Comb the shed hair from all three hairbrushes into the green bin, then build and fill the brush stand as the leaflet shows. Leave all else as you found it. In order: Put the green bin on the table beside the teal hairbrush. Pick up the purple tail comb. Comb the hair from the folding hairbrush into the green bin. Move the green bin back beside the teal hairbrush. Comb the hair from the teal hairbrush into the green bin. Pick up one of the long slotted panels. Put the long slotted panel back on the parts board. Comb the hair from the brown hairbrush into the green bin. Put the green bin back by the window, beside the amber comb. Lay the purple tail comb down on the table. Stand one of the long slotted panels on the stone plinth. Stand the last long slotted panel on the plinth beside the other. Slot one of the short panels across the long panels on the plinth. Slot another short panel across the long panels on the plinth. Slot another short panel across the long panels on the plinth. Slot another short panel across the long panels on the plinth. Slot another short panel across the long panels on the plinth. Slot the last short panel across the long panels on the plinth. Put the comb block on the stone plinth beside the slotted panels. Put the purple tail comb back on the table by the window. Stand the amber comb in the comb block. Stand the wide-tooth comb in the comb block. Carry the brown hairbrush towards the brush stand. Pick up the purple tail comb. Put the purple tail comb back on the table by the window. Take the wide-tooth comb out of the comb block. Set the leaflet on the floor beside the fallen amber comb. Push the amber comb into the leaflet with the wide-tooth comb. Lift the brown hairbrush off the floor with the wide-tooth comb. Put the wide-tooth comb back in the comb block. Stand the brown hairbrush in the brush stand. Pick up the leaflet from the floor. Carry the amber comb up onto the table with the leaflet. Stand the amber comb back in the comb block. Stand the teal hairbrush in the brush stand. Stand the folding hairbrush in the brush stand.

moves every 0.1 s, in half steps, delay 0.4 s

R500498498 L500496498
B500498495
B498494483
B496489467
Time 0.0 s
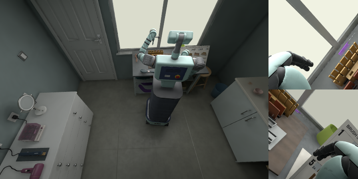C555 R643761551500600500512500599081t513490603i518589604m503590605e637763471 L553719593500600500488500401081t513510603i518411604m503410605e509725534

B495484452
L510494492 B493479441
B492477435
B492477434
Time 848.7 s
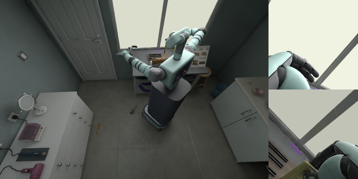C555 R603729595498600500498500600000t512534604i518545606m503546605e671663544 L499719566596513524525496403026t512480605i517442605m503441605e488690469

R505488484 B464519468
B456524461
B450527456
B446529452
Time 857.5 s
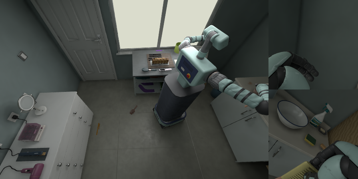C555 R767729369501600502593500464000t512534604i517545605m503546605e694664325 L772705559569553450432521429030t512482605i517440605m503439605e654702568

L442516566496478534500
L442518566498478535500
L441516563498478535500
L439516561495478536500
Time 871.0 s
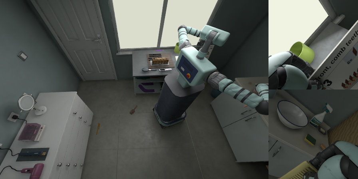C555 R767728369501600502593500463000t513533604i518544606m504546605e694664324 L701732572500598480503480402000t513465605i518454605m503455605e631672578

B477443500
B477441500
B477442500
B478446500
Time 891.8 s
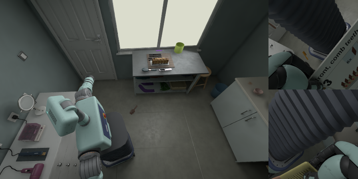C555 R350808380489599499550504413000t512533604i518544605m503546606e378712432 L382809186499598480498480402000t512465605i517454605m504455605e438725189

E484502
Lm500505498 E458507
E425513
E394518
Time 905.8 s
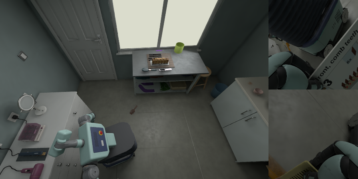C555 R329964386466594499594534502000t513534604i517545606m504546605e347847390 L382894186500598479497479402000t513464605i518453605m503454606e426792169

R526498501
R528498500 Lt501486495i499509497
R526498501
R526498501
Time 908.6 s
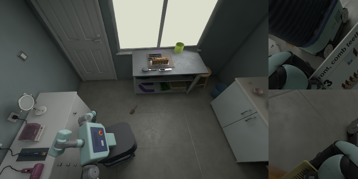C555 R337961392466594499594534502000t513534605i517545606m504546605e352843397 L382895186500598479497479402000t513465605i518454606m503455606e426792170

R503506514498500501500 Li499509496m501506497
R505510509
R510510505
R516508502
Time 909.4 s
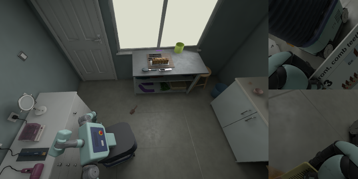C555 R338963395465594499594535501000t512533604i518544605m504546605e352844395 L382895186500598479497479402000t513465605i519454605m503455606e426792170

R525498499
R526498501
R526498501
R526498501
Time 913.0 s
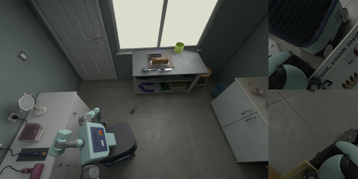C555 R359954395465594499594535501000t513534604i518545605m504546605e367835405 L382895186500598479497479402000t513465605i519454605m503455606e426792170

R509514501
R515508501
R522504500
R524500501
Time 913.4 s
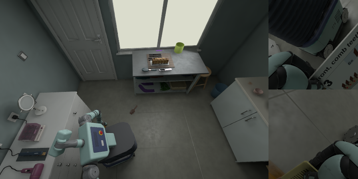C555 R358961395465594499594535501000t513534604i518545605m504546605e364841399 L382895186500598479497479402000t513465605i519454605m503455606e426792170

R524500501
R526498501 Lt502485494i498510496
R526498501
R523496500
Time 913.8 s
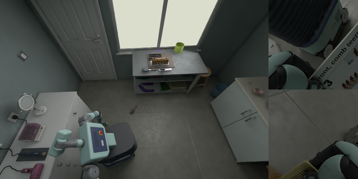C555 R361964395465594499594535501000t513534604i518545605m504546605e365843396 L382895186500598479497479402000t513465605i519454605m503455606e426792170

R517494500
R504488500
R492480501
R489470500
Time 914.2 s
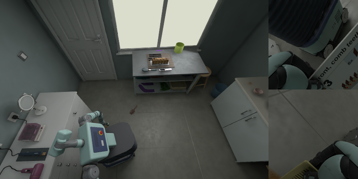C555 R367964395465594499594535501000t513534604i518545606m504546605e367843396 L382895186500598479497479402000t513465605i517454605m503455606e426792170

R494458500
R498452501
R500450500e520462535
R502448499e519462533
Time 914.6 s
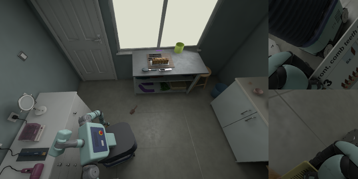C555 R368961395465594500594535501000t513534604i518545606m504546605e369841398 L382895186500598479497479402000t513465605i517454605m503455605e426792170

R501448502e514462531
R500454500e509466524
R500464500e505474519
R500480500e502486510
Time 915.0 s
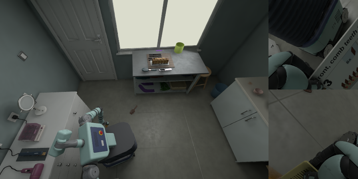C555 R367952395466594500594534501000t513534604i518545606m504546605e372833406 L382895186500598479497479402000t513465605i517454605m503455605e426792170

Re501496502
hold
R501498502 Lt501486495i500510496
hold
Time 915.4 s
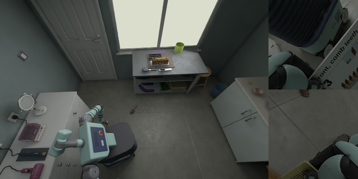C555 R367942395465594500594535501000t513534604i518545606m504546605e375825412 L382895186499598479497479402000t513465605i517454605m503455605e426792170

B492501498
B479503494
B465506489
B454508486
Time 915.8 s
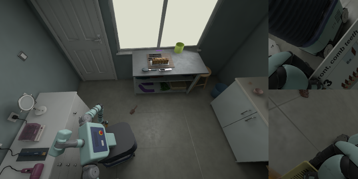C555 R367941395465594499594535501000t513534604i518545606m504546605e375824412 L382895186500598479497479402000t513465605i517454605m503455605e426792170

L503494501501500502500 B447509483
B443509482
B444509483
B450508485
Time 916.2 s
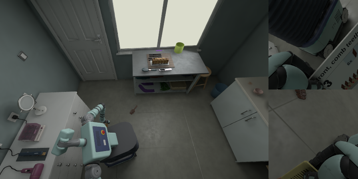C555 R377941397466594500594534500000t513534604i518545606m504546605e385824415 L388895188499598479496479402000t513465605i517454605m503455605e432792171

B459507487
B470505491
B485502495
B494499494
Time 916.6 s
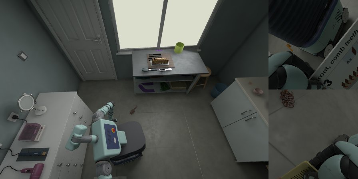C555 R402941403465594502594535495000t513534604i518545606m504546605e415824420 L404894193498598480491480402000t513465605i517454605m503455605e449792175

B494496485
B489493472
B484491459
B479489447
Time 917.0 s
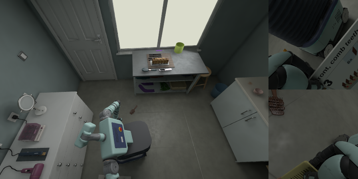C555 R422941406465594503593535492000t513534604i518545606m504546605e431824423 L416894197497598480488480403000t513465605i517454605m503455605e458793176

B474486438
B472485432
B470485428
B469484426
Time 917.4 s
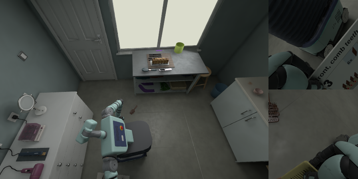C555 R433941413466594506593535485000t513534604i518545606m504546605e444824429 L410895205496598480480480404000t513465605i517454605m503455605e451792181

B470484428
B472486433
B475487441
B480489450
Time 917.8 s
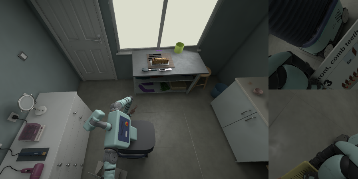C555 R464941425468594512588534466000t513534604i518545606m504546605e478824439 L399894226492598481461480410000t513465605i517454605m503455605e435792194

B485491461
B489494474
B495497488
B500499493
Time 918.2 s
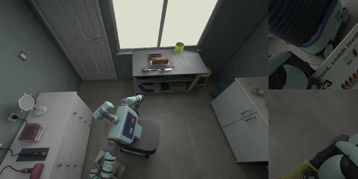C555 R497941432471594519579535449000t513534604i518545606m504546605e513824442 L393894250488598483444480420000t513465605i517454605m503455605e421792211

B505498486
B509497473
B512495460
B515493450
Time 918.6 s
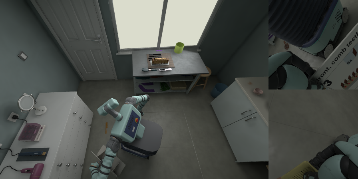C555 R510941432472594521574535442000t513534604i518545606m504546605e528824441 L392894260486598484437479425000t513465605i517454605m503455605e416792219

B517491441
B519490434
B521490428
B522489425
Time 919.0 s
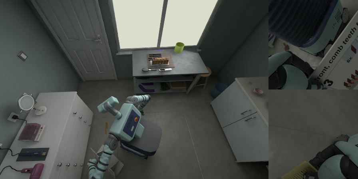C555 R514941433474594523571535438000t513534604i518545606m504546605e533824441 L385895268486598486433480429000t513465605i517454605m503455605e405792228

Lt500485494m501504498 B522489424
B522489426
B520489430
B518490436
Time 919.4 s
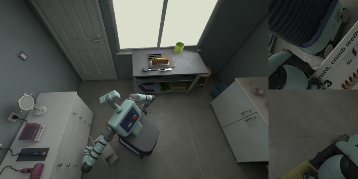C555 R528941434479594528556535424000t513534604i518545606m504546605e547824438 L367895301483598489419480445000t513465605i517454605m503455605e379792255

B516492443
B514494453
B511495464
Rt503509497i499492497 B507497477
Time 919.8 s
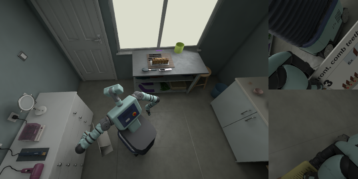C555 R543941432486594532537534414000t513534604i518545606m504546605e562824432 L355895339481598493409480465000t512465605i517454605m504454605e358792291

B503499489
hold
hold
hold
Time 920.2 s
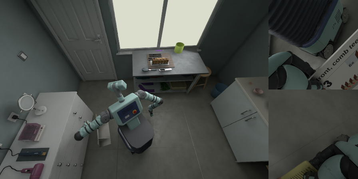C555 R552941429491594533524535409000t513534604i518545606m504546605e571824426 L353895364480598496404480479000t512465605i517454605m504454605e348792317

hold
E504499
E518498
E541497
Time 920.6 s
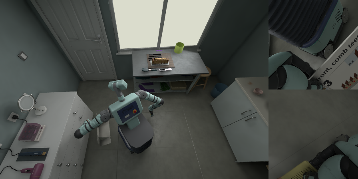C555 R553941429492594534522535409000t513534604i518545606m504546605e572824425 L353895367480598496404480481000t512465605i517454605m504454606e347792320

Lt502486495m500506497 E569495
E598493
E623491
Rt501510496 E643489
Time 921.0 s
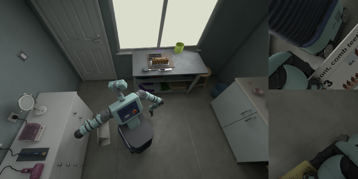C555 R553941429492594534522535409000t513534604i518545606m504546605e572824425 L353895367480598496404480480000t512465605i517454605m504454606e347792320

E657488
E664487
E666488
E660488
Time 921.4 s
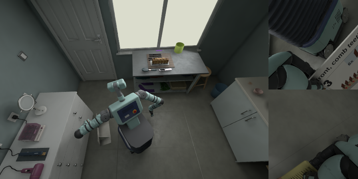C555 R553941429492594534522535409000t513534604i518545606m504546605e572824425 L353895367480598496404480480000t513465605i517454605m504455605e347792320

E648489
E630490
E607492
E579494
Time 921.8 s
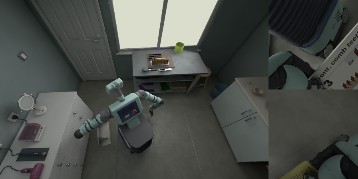C555 R553941429492594534522535409000t513534604i517545606m504546605e572824425 L353895367480598496404480480000t513465605i517454605m504454605e347792320

E548497
hold
hold
hold
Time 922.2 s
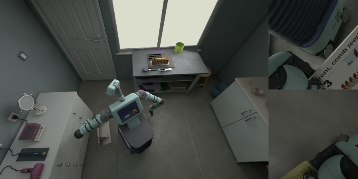C555 R553941429492594534522535409000t513534604i517545606m504546605e572824425 L353895367480598496404480480000t513465605i517454605m504455605e347792320

hold
hold
hold
L498500504500502502500
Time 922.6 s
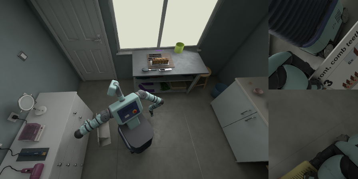C555 R553941429492594534522535409000t513534604i517545606m504546605e572824425 L353895367480598496404480480000t513465605i517454605m504455605e347792320

L494504508500502504500m500505498
L490510516498504506500
L486516524498506510500
L484520528498508512500
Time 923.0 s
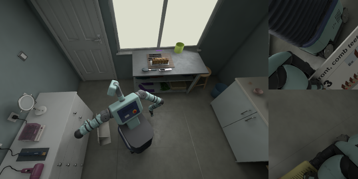C555 R553941429492594534522535409000t513534604i517545606m504546605e572824425 L353895367480598496404480480000t513465605i517454605m504455605e347792320

L482520528498508512500
L482520528498506512500
L482522528498506512500
L481522530498508512500
